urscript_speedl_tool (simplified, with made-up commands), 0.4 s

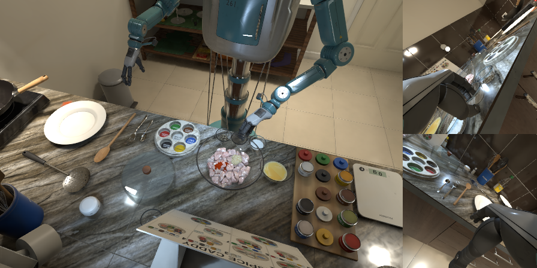R -327 693 927, 0 100 0, -47 0 -88, 96, tips 15 -12 123, 21 106 124, 4 106 125. L 181 769 613, -32 90 -29, 67 43 61, 21, tips 15 -29 124, 25 -64 126, 7 -64 126. Base. Camera 796, -1 78 63, 100 1 0

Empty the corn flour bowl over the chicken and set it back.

right: speedl(in_tool([0.000, 0.000, 0.000, 0.00, 0.00, 0.00]), a=5)
right: rq_move(0)
right: set_thumb([0.000, 0.000, 0.000])
right: set_index([0.000, 0.000, 0.000])
right: set_middle([0.000, 0.000, 0.000])
left: speedl(in_tool([-0.001, 0.003, -0.050, 0.00, -0.01, -0.01]), a=5)
left: rq_move(201)
left: set_thumb([0.000, 0.000, 0.000])
left: set_index([0.000, 0.000, 0.000])
left: set_middle([0.000, 0.000, 0.000])
set_base([0.000, 0.000, 0.000])
